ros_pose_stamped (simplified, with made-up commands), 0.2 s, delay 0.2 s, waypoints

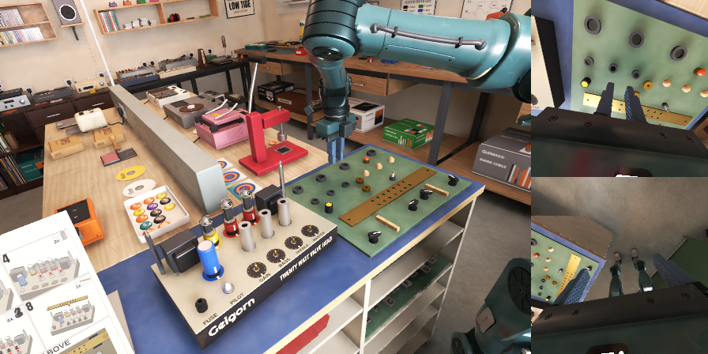R 480 -10 324, 0 0 -100, 0 -100 0, 110. L 293 526 131, 0 0 -100, 75 -66 0, 20. Base. Camera -475 520 542, 82 24 -52, 21 -97 -12
right_pose: {position: {x: 0.4805, y: -0.0104, z: 0.3237}, orientation: {x: 1.000, y: 0.000, z: 0.000, w: 0.000}}
right_gripper: {position: 0.1100}
left_pose: {position: {x: 0.2926, y: 0.5256, z: 0.1306}, orientation: {x: -0.911, y: -0.412, z: 0.000, w: 0.002}}
left_gripper: {position: 0.0201}
base: {forward: 0.0000, left: 0.0000, turn_left: 0.000}

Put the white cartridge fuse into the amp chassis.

right_pose: {position: {x: 0.4806, y: -0.0104, z: 0.3238}, orientation: {x: 1.000, y: 0.000, z: 0.000, w: 0.000}}
left_pose: {position: {x: 0.3449, y: 0.4417, z: 0.0983}, orientation: {x: -0.918, y: -0.397, z: -0.003, w: 0.003}}
base: {forward: -0.0001, left: -0.0001, turn_left: 0.000}
